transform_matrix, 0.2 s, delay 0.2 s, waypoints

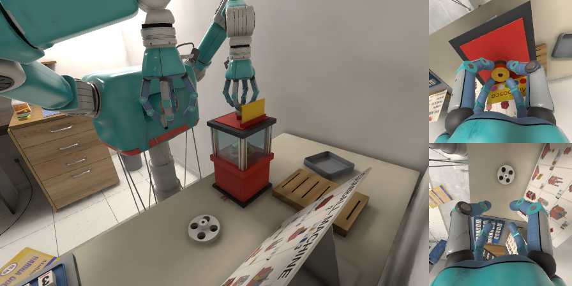R 441 -228 362, -1 0 -100, 70 -71 -1, 46, tips 0 -30 123, 29 0 123, 0 29 123, -29 0 123. L 456 26 319, 0 0 -100, -21 98 0, 33, tips 0 23 123, 23 0 122, 0 -24 122, -23 0 122. Base. Camera 760 -479 484, -57 69 -45, 79 61 -7
right matrix: 0.710 0.704 -0.012 0.441 0.704 -0.710 -0.004 -0.228 -0.011 -0.005 -1.000 0.362; gripper: 0.046; thumb: 0.000 -0.030 0.123; index: 0.029 0.000 0.123; middle: 0.000 0.029 0.123; ring: -0.029 0.000 0.123
left matrix: -0.978 -0.209 0.001 0.456 -0.209 0.978 0.000 0.026 -0.001 0.000 -1.000 0.319; gripper: 0.033; thumb: 0.000 0.023 0.123; index: 0.023 0.000 0.122; middle: 0.000 -0.024 0.122; ring: -0.023 0.000 0.122
base: 0.000 0.000 0.000

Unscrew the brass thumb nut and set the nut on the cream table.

right matrix: 0.710 0.704 -0.012 0.442 0.704 -0.710 -0.004 -0.229 -0.011 -0.005 -1.000 0.363; gripper: 0.045; thumb: 0.000 -0.030 0.124; index: 0.030 0.000 0.124; middle: 0.000 0.030 0.124; ring: -0.030 0.000 0.124
left matrix: -0.819 0.574 -0.001 0.456 0.574 0.819 -0.001 0.025 0.000 -0.001 -1.000 0.334; gripper: 0.037; thumb: 0.000 0.025 0.123; index: 0.024 0.000 0.122; middle: 0.000 -0.025 0.123; ring: -0.024 0.000 0.123
base: 0.001 0.000 0.000
